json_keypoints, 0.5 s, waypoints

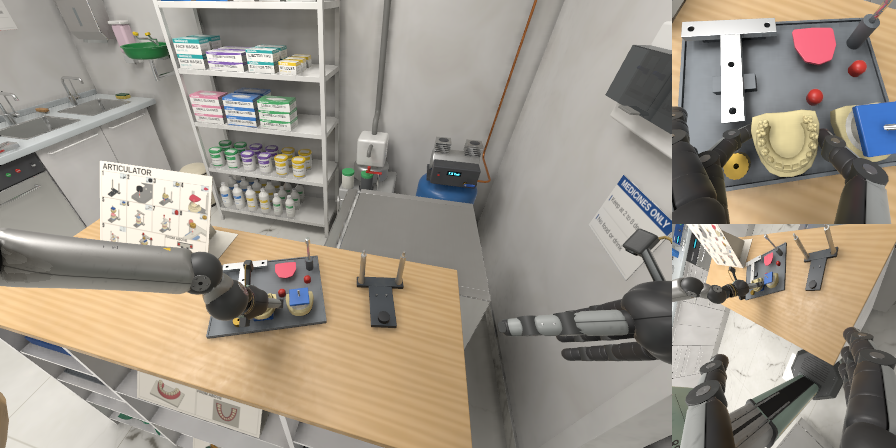R 393 -185 365, 20 64 -74, 42 -74 -52, 126, tips 0 -75 145, 23 74 147, 0 74 147, -23 74 147. L 548 331 44, 55 11 -83, 21 -98 1, 67, tips 0 45 145, 23 -101 130, 0 -39 147, -23 -101 130. Base. Camera 138 21 695, 76 19 -62, 24 -97 0
{"right": {"points": [368.7, -261.7, 453.8, 361.7, -131.0, 402.8, 423.4, -239.1, 326.4], "thumb": [0.0, -75.3, 145.1], "index": [23.0, 73.7, 146.7], "middle": [0.0, 73.7, 146.7], "ring": [-23.0, 73.7, 146.7]}, "left": {"points": [481.5, 317.5, 143.6, 556.5, 288.2, 44.6, 538.5, 373.1, 43.9], "thumb": [0.0, 45.4, 144.9], "index": [23.0, -101.3, 129.9], "middle": [0.0, -39.1, 146.5], "ring": [-23.0, -101.3, 129.9]}, "base": [0.0, 0.0, 0.000]}

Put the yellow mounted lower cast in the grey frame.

{"right": {"points": [368.7, -262.1, 453.8, 361.7, -131.4, 402.8, 423.3, -239.5, 326.3]}, "left": {"points": [481.6, 316.7, 154.1, 555.0, 295.2, 55.0, 540.3, 364.7, 54.5], "thumb": [0.0, 20.1, 140.9], "index": [23.0, -88.8, 139.0], "middle": [0.0, -3.9, 136.5], "ring": [-23.0, -88.8, 139.0]}, "base": [0.1, 0.0, 0.000]}
